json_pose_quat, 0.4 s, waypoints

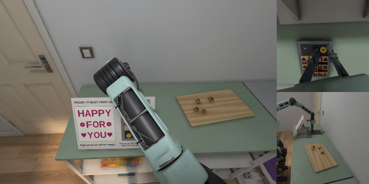R 616 206 855, -1 0 -100, -22 98 0, 31. Base. Camera 1 133 1566, 71 -2 -71, -3 -100 0
{"arm": {"position": [0.616, 0.206, 0.855], "rotation": [0.003, 0.110, -0.994, 0.002], "gripper": 0.031}, "base": [0.000, 0.000, 0.000]}

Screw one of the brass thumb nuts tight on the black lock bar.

{"arm": {"position": [0.615, 0.206, 0.862], "rotation": [0.003, 0.252, -0.968, 0.002], "gripper": 0.032}}
